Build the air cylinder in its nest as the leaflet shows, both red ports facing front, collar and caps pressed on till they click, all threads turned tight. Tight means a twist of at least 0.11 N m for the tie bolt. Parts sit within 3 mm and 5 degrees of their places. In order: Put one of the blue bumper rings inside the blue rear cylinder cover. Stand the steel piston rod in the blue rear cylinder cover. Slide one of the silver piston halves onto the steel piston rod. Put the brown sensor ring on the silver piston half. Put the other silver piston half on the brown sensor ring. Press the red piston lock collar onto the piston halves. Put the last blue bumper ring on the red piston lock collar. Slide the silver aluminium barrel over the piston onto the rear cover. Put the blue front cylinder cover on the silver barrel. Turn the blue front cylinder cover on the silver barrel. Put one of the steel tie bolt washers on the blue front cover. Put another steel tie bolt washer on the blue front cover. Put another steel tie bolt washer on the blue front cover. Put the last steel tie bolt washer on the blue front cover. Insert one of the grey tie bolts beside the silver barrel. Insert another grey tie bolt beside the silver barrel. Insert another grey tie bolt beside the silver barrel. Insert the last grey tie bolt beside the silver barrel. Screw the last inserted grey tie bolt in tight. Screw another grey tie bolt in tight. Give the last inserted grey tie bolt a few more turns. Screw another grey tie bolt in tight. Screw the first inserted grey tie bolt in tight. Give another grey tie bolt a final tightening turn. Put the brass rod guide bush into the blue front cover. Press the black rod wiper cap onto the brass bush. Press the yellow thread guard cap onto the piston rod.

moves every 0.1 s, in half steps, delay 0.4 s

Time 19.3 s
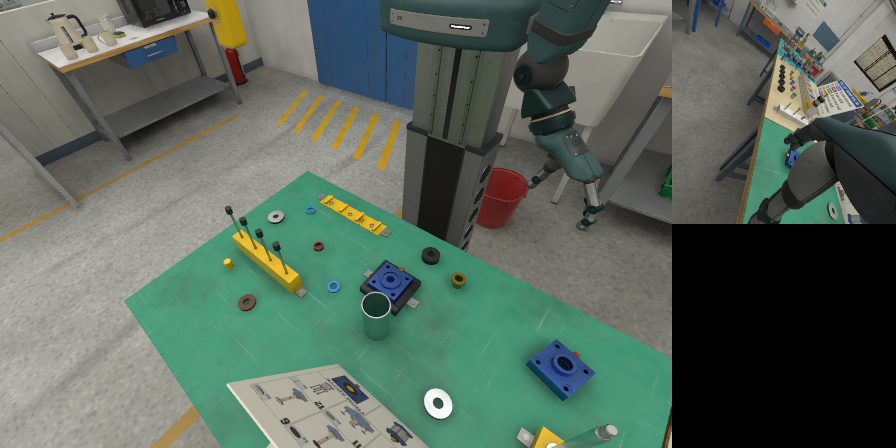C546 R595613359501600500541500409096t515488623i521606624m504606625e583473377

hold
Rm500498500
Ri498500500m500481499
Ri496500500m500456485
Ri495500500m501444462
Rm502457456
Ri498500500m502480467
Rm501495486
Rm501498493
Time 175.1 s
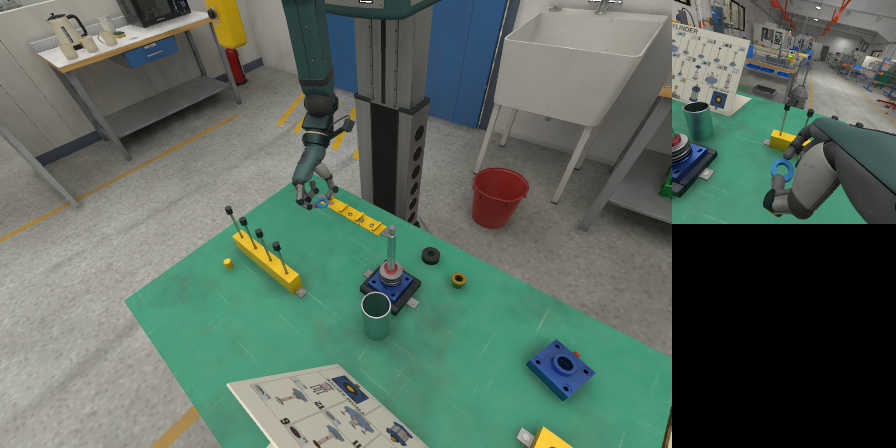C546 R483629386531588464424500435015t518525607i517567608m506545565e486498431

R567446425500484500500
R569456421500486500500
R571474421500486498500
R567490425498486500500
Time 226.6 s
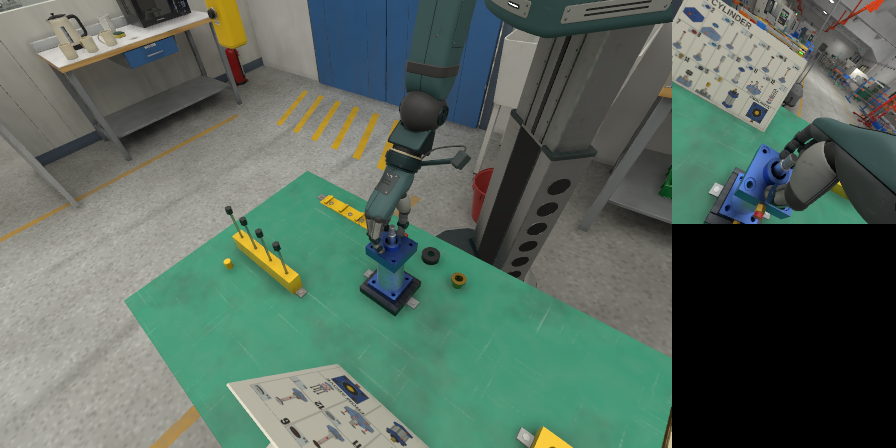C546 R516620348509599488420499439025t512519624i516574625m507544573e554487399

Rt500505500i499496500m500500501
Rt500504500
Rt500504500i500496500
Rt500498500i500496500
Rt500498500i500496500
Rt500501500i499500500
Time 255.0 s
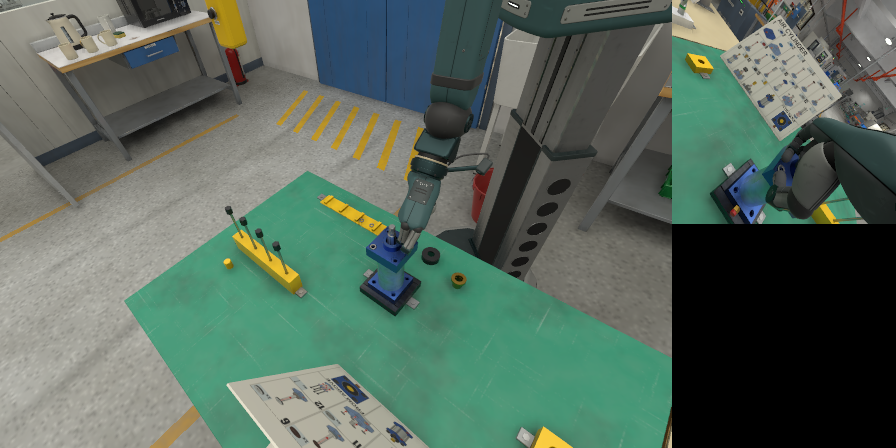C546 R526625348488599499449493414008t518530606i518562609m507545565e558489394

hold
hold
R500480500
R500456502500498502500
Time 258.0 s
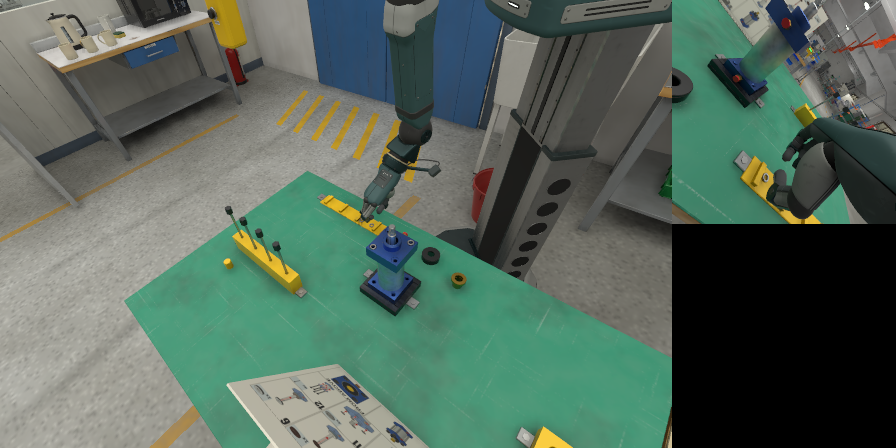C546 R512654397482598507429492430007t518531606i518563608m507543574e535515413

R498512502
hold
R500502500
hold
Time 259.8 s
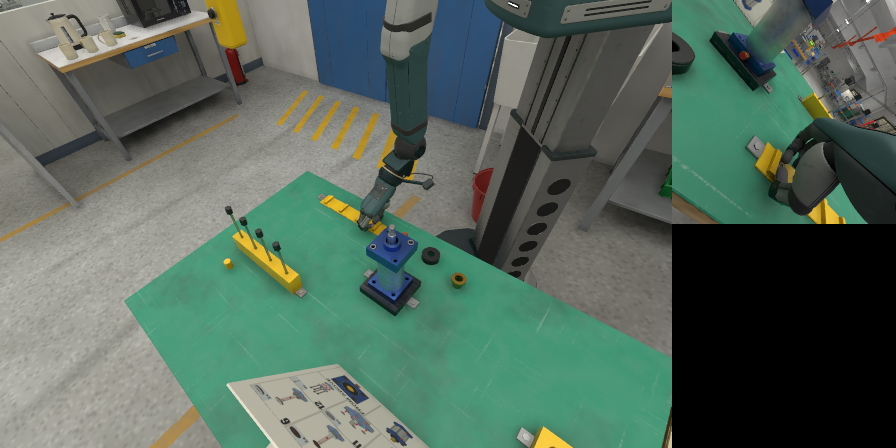C546 R509664398484598508427493432001t517535606i518559608m507543574e535525415

Rt501504499i501497499m500500497
Rm500500497
Rt500503499m500500497
R500500500m500500497
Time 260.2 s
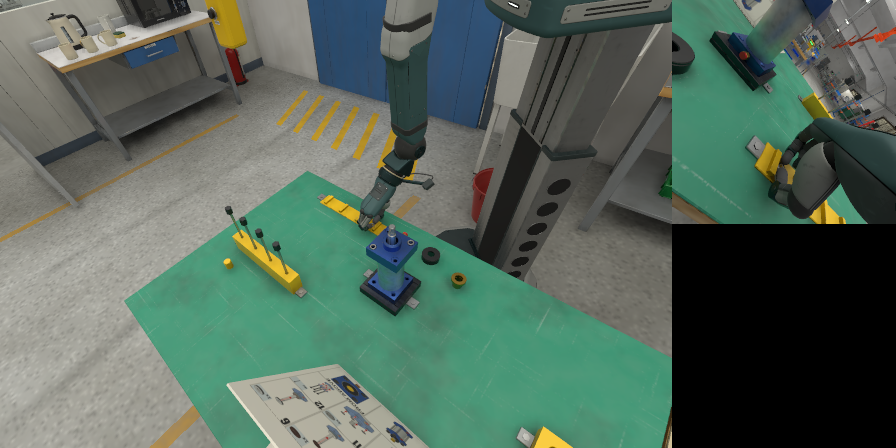C546 R509664398484598508427493432001t517534606i518557608m507543573e535525415

Ri500496498m500500497
hold
Rm500500497
hold
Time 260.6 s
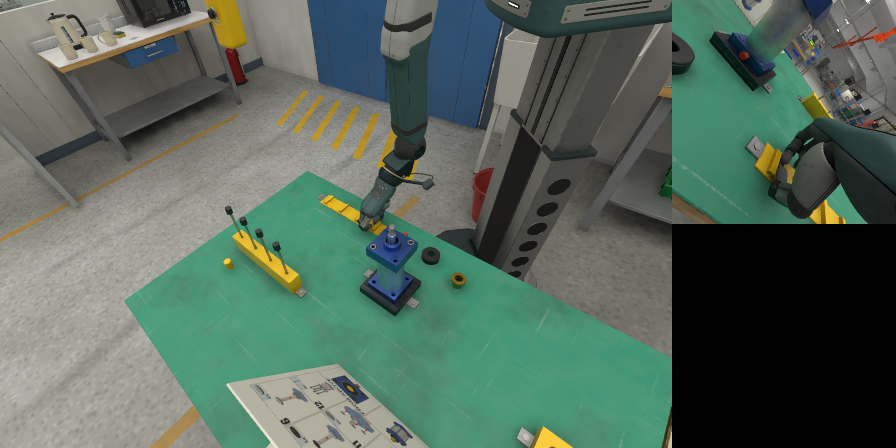C546 R509664398484598508427493432001t518535606i519557608m507543569e535525415

R500498500
R500496500
R500494500
R500490500
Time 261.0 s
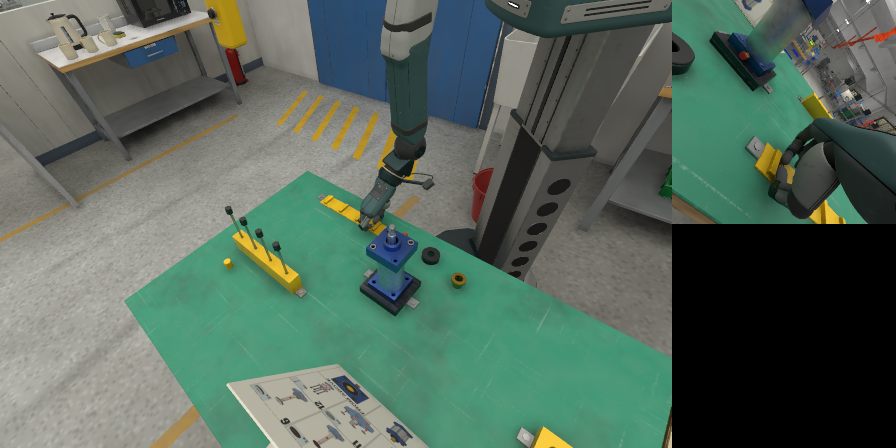C546 R509664398484598508427493432001t518534606i518557608m507543565e535525415

R500482500
R500468498
R500454496
R500436490500498500500
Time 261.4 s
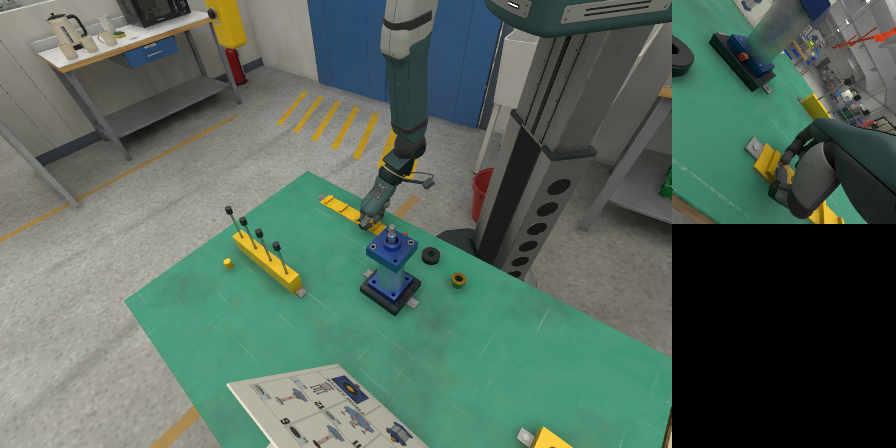C546 R510663398484598508427493432001t518534606i518557608m507543565e535524415

R500424482498498498500
R502418476
R502414474496500496500
R502414472496500496500
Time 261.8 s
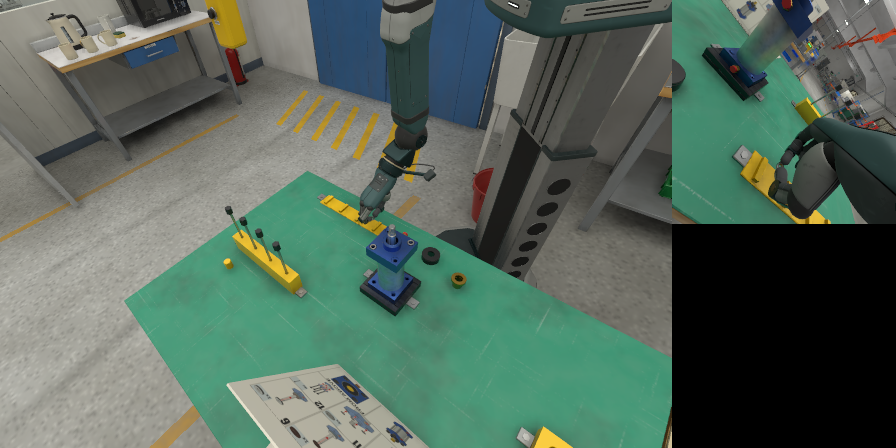C546 R510655397484598508427493432001t518534606i518557608m507543565e534518415

R502414472
R502414470498500496500
R504416466496500496500
R504422456496500496500
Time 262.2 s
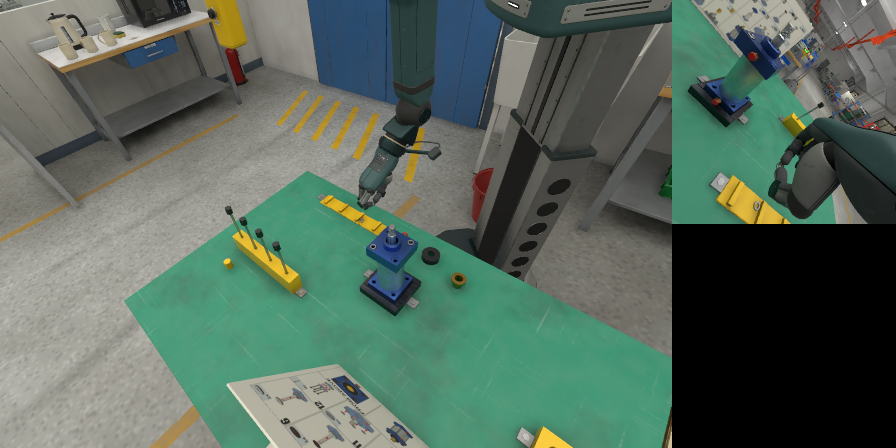C546 R510636392485599505428493431001t518534606i518557608m507543565e537500413

R507432446494500494500
R509448432492500492500
R509464420490500492500
R509474412490500490500
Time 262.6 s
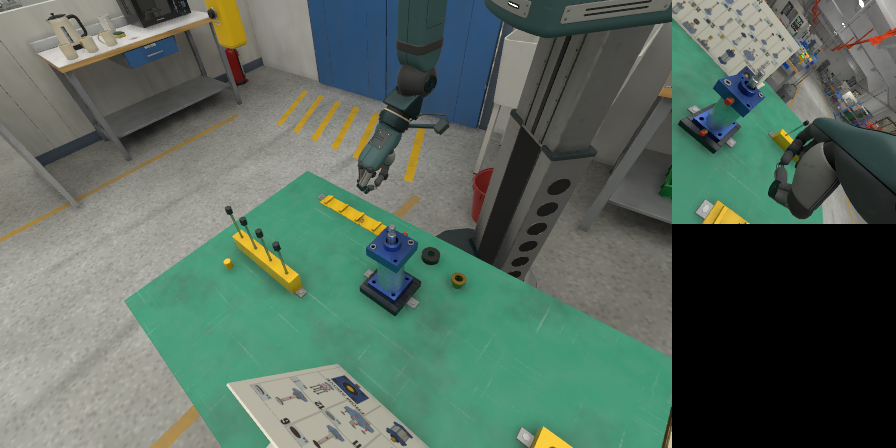C546 R511618385488599503428493431001t518534606i518557608m507543565e543482413

R509482410490502490500
R509484410490502490500
R511488410488502492500
R511498412488502492500
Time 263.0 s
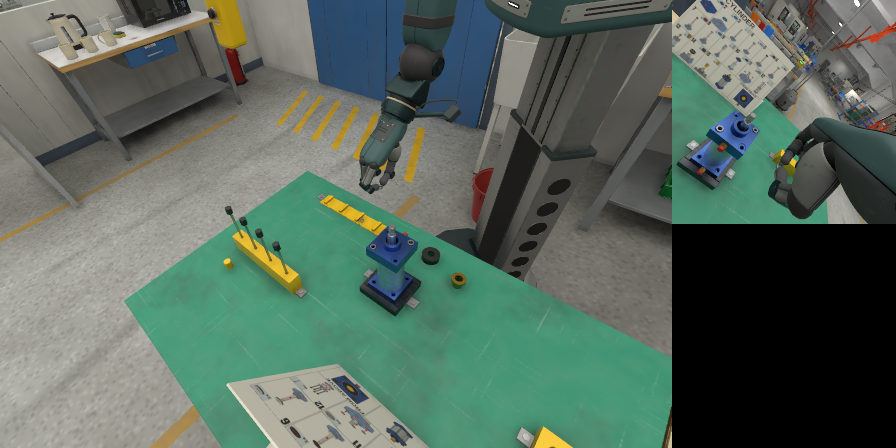C546 R513608370494600497427493432001t518534606i518557608m507543565e551473410

R511514418490504492500
R509538440492504494500
R506556464494502496500
R504552484
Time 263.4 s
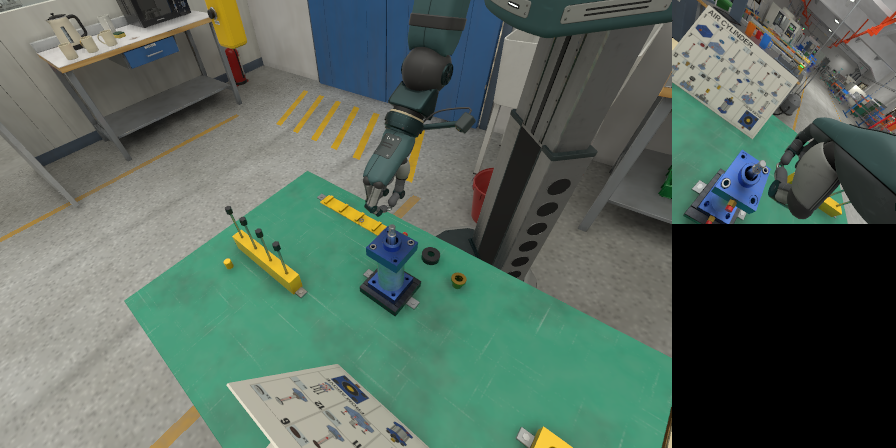C546 R515605350501599489426493433001t518534606i518557608m507543565e556473404

R502538496
R500520500
hold
hold
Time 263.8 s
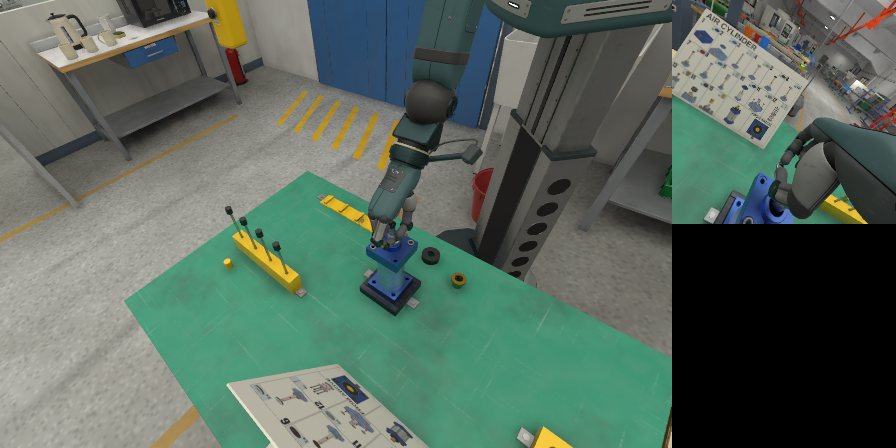C546 R517614339505599485424494435001t518534606i518557608m507543565e557483398

hold
R500516502
R500532502
R498536502
R498528502
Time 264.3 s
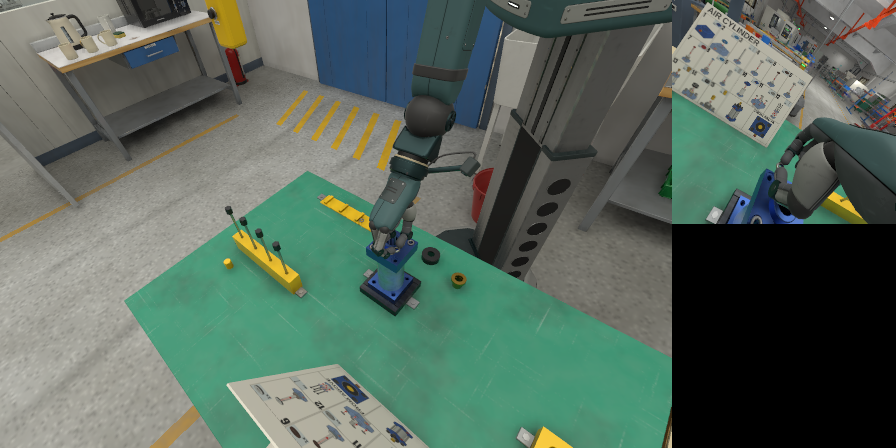C546 R517618339505599484424493435001t518534606i518557608m507543565e556488396

R500514500
hold
R500500500t499502499m500501500
Ri500497499m500501502
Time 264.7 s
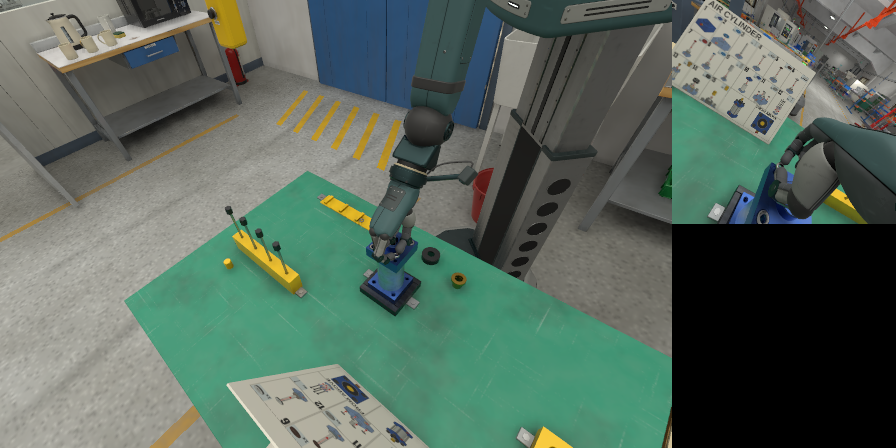C546 R517623339505599485424494435001t518534606i518557608m507543565e555492395

Rt499501500i500498499
Rt500501500i500499500m500499500
Rt500499500i500501500
Rt501496501i500504500
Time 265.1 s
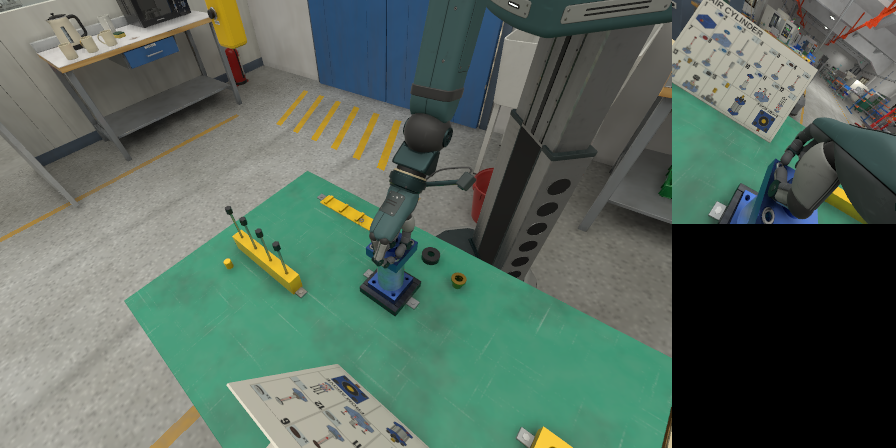C546 R517625339505599484424493435001t518534606i518557608m507544565e555494395

Rt500495500i499505500
hold
hold
hold
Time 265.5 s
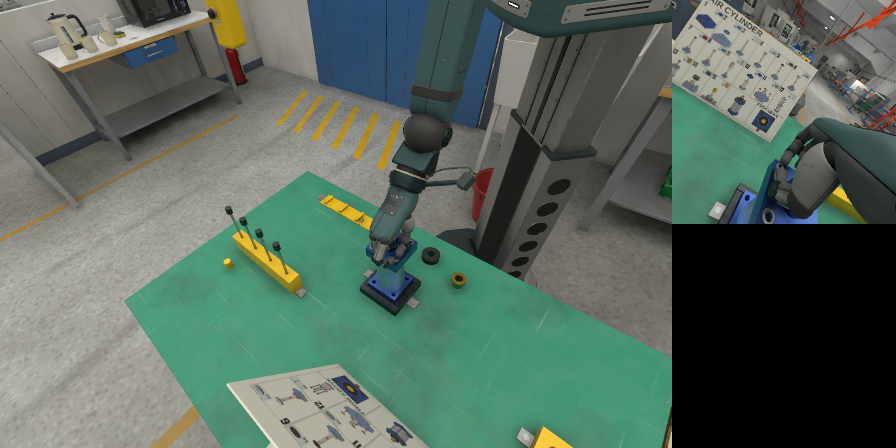C546 R517625339505599484424493435001t518534606i518557608m507544566e555494395

Rt500499500
hold
hold
R500480500
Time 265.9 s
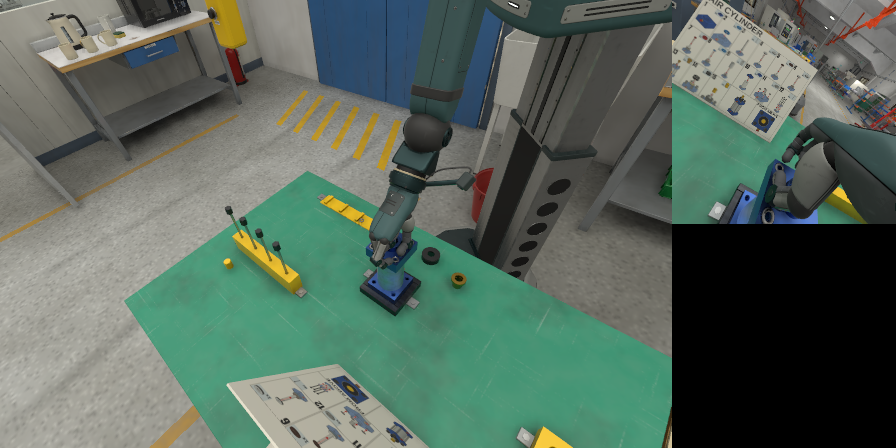C546 R517625339505599484424493435008t518529606i518562608m507543565e555494395

R500454500
R500426502t500502500i500501499m500500503
R500412506m500500506
R496428532502502502500i500501500m500500506
R489460560504502504500m499501506
R485500580506504504500
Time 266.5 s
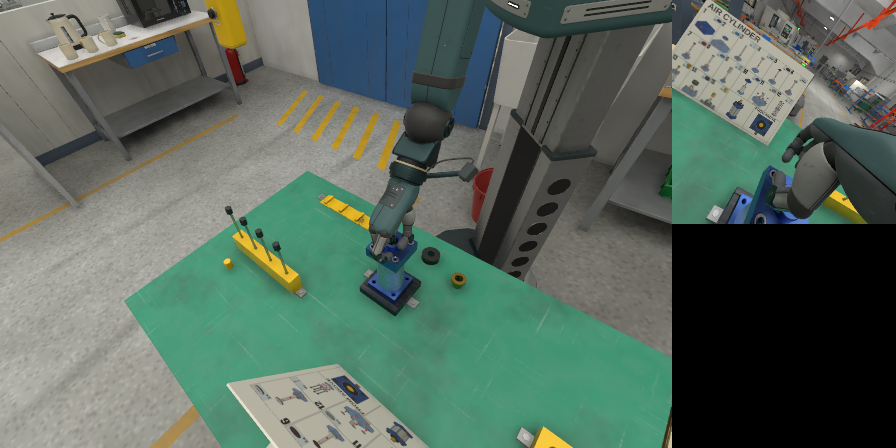C546 R517618339505599484424493435009t518529606i518562608m507543565e556490396

R483532592508506504500
R483550596508506504500m500500502
R483556594508506506500
R483560592506508506500
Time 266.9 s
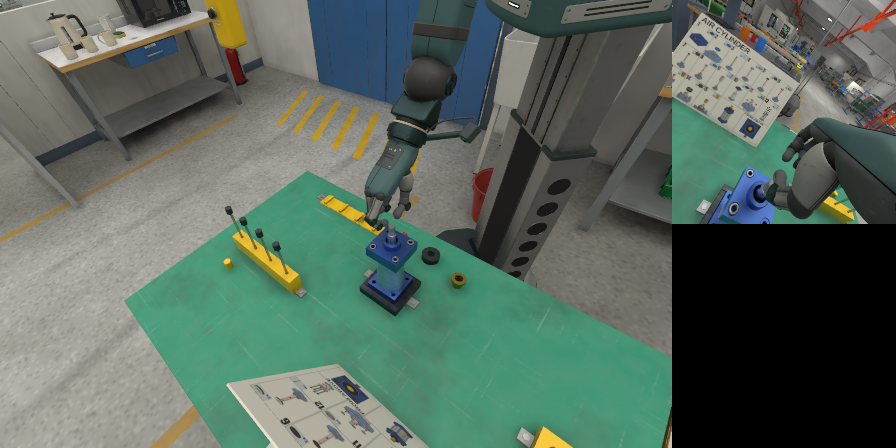C546 R515606347502599486424492436007t518531606i518563608m506543572e557476402

R483562590506508504500
R483564588508508504500
R483568586508508504500
R485574580506508504500
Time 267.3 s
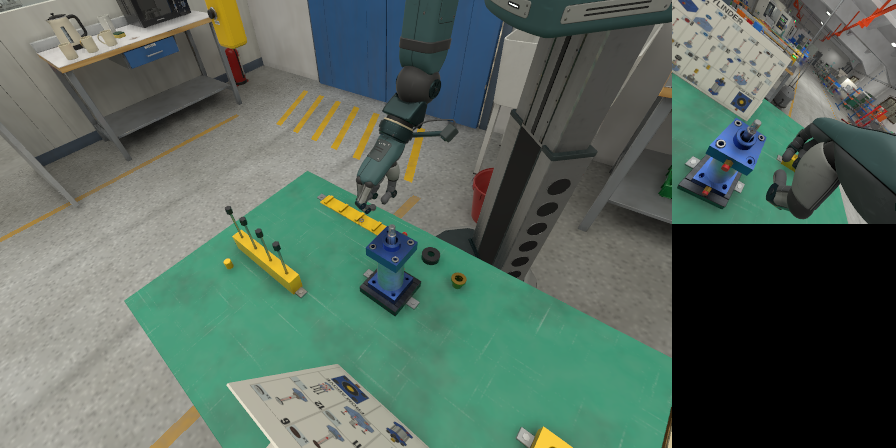C546 R511617367498600491421493439007t518531606i518563608m506543574e550480406

R485578578506508504500
R485580572506508504500
R487578564504508504500
R491564548504506504500
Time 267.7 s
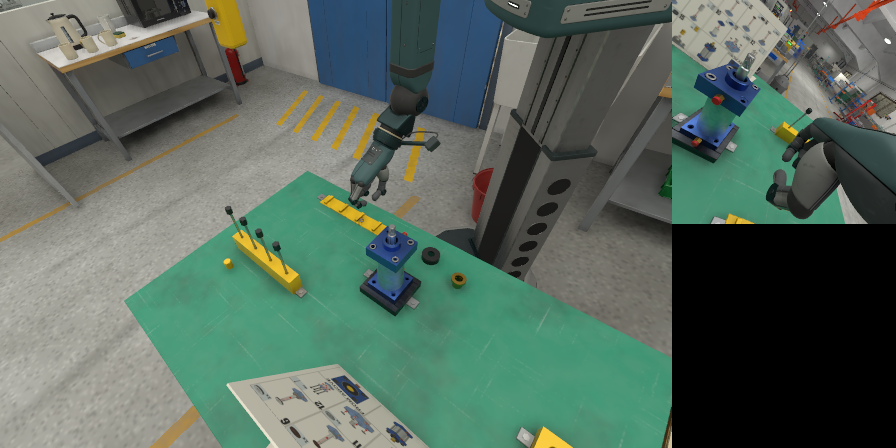C546 R508631386495600496418493444007t518531606i518563608m506543574e540491411

R496546532
R498524518
hold
hold
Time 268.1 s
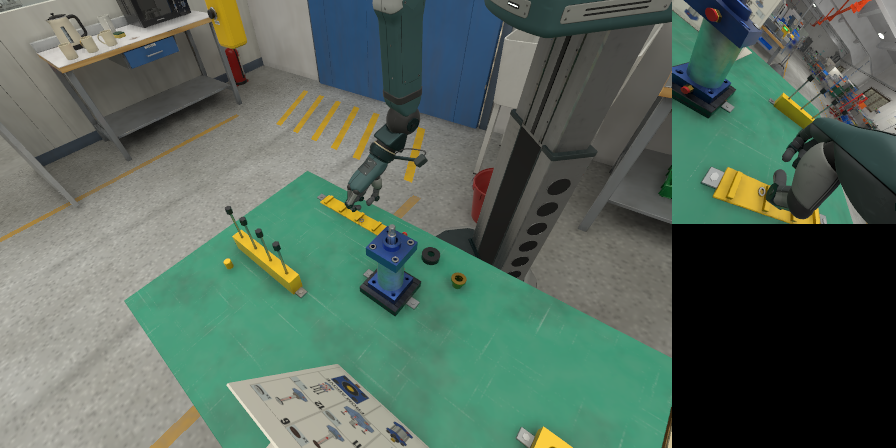C546 R505648400492600500415493448007t518531606i518563608m506543574e533507418

hold
R498526500
R496550498
R496554500
R496544500
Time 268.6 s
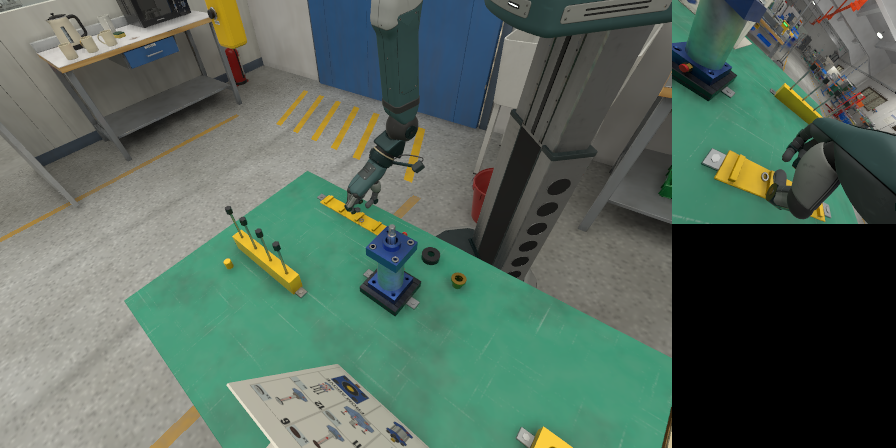C546 R504652403491600501414493449007t518531606i518563608m506543574e531514420

R498526500500500500500
hold
hold
hold
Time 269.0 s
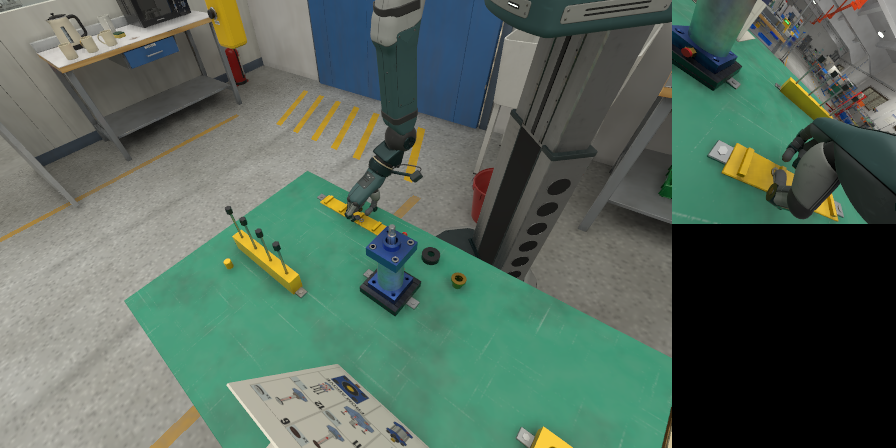C546 R504659403491600501414493449007t518531606i518563608m506543574e532522420

hold
R500502502t500500501
hold
hold
R500502500t499499501
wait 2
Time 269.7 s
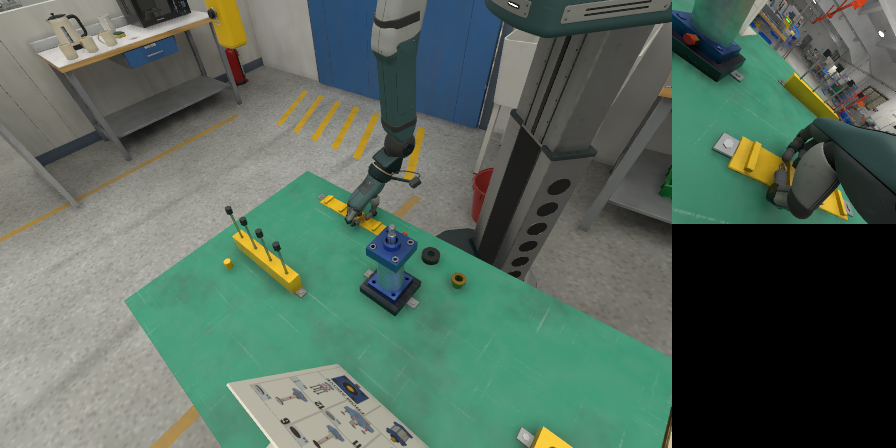C546 R504664403491600501414493449007t518532606i518563608m506543574e532525421

R500500500t500504501i501495500
R500500500498502500500t500504500
Rt500504500i500495500
Ri500495500
Rt500499500i500499500
Rt500499499i500498498m500500499
R500502502t501501498i501497497m500500497
hold
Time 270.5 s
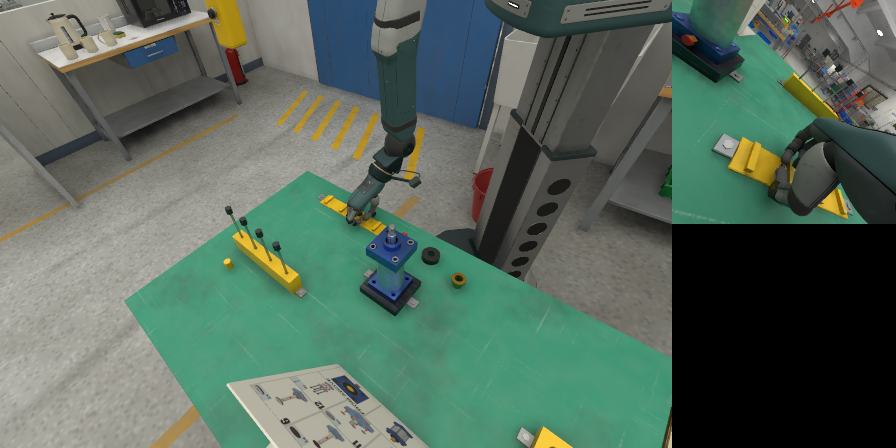C546 R504664403491600500414493450001t518535606i519558608m506543574e532525421

Rt500503499i500496499m500500497
Ri500496499m500500497
Rm500500497
Rm500500497
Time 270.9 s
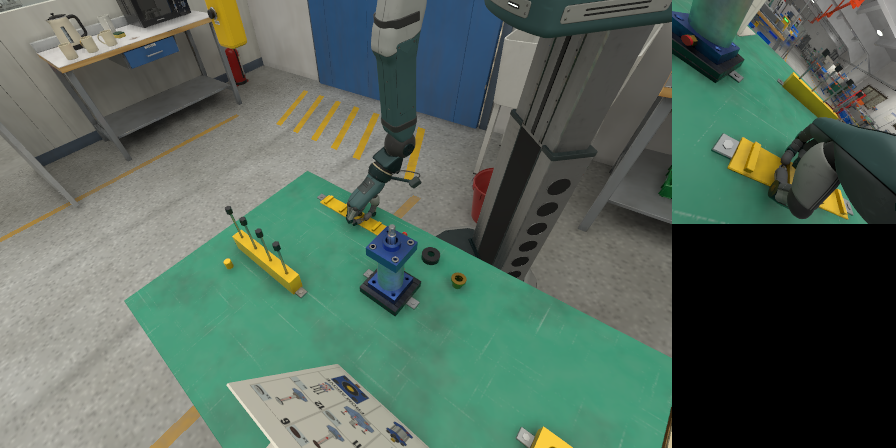C546 R504664403491600500414493450002t518534606i518557607m506543573e532525421

Rm500500497
hold
Rm500500497
R500500500
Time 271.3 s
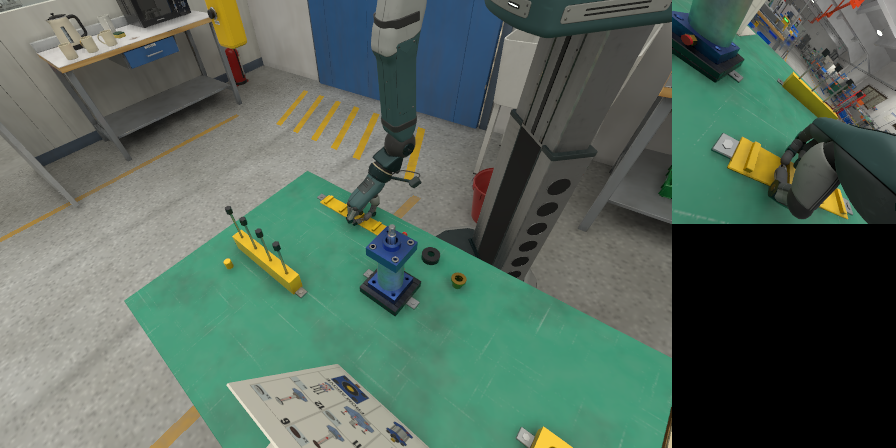C546 R504664403491600500414493450001t518534606i518557608m506544569e532525421

R500498500
R500496500
R500494500
R500490500
R500482500
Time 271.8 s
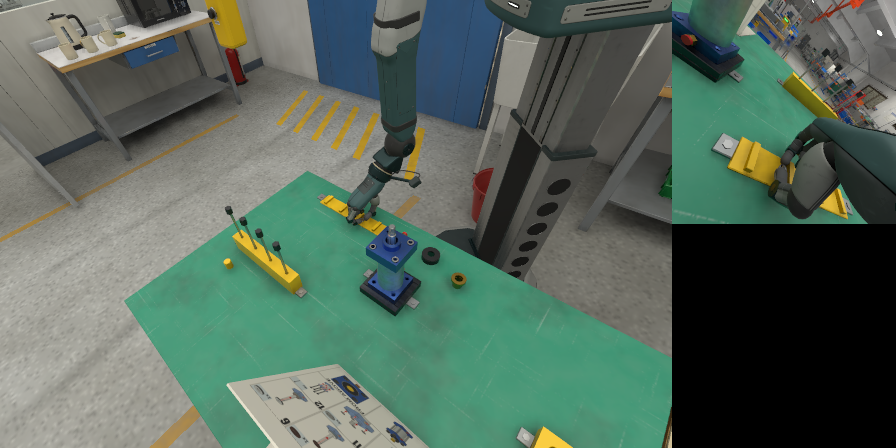C546 R504664403491600500414493450001t518534606i518557608m506544565e532525421

R500468496
R502454490500498498500
R506442476500496498500
R510432462498494498500
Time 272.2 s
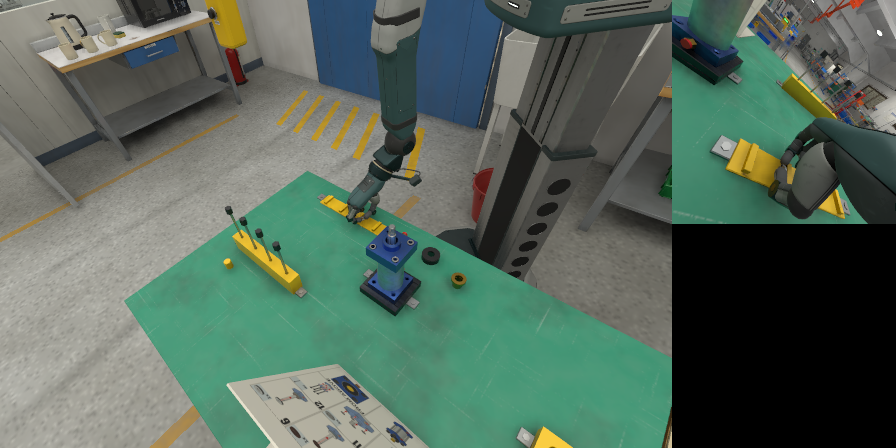C546 R504662403491600500414493450001t518534606i518557608m506544565e532524421

R513432448496494498500
R515436438494494496500
R519440432494492496500
R519444428494492496500
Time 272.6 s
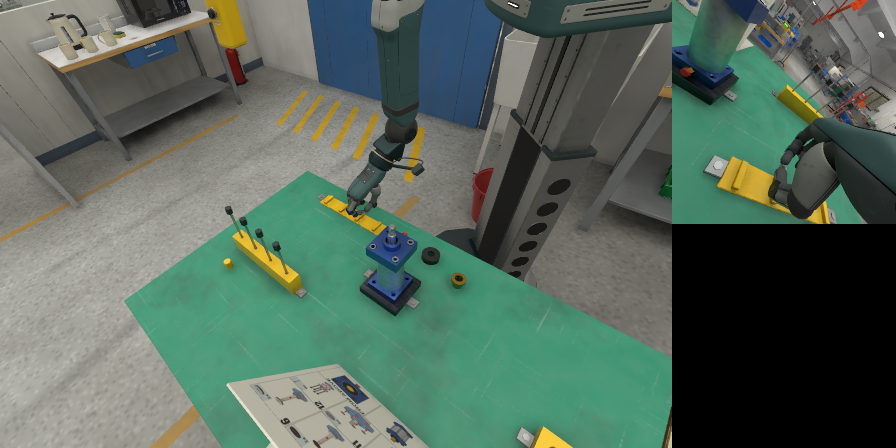C546 R505651399492600500415493448001t518534606i518557608m506544565e532514419

R519446426494492496500
R521448426494492496500
R521448424494492496500
R521450424494494494500
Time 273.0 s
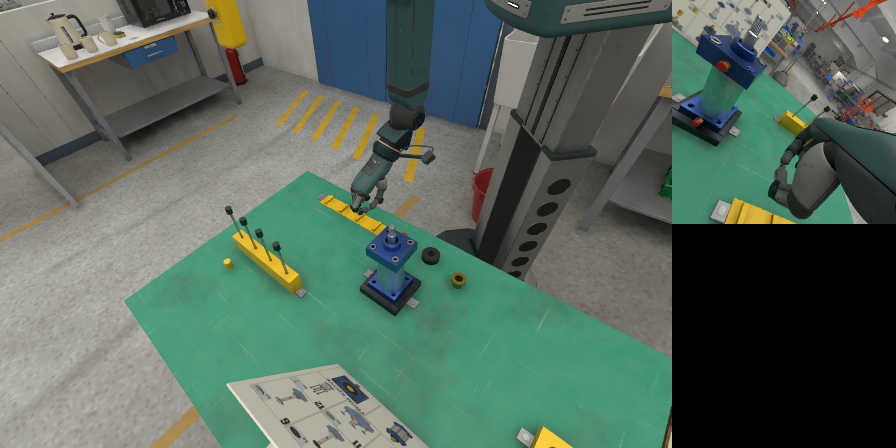C546 R508638386494600495418493444001t518534606i518557608m506544565e537501412

R519454430494494496500
R517458436496494496500
R515468450496496496500
R510480466
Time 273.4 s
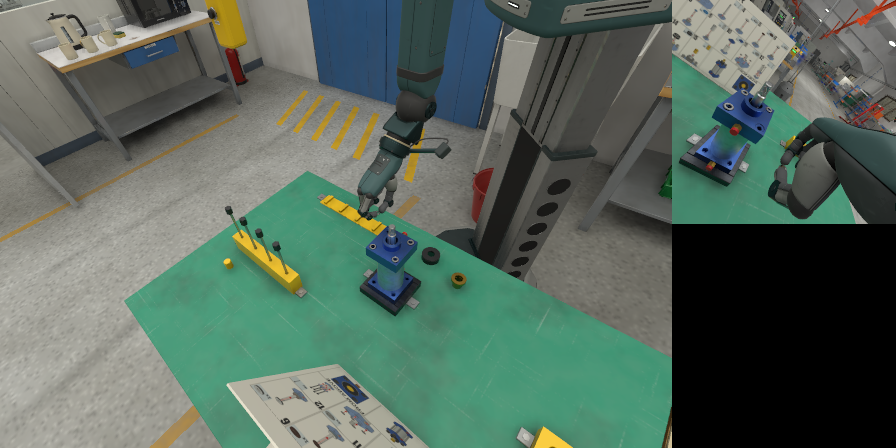C546 R512628372497600492420493440001t518534606i518557608m506544565e545490406

R506488482498498500500
hold
hold
hold
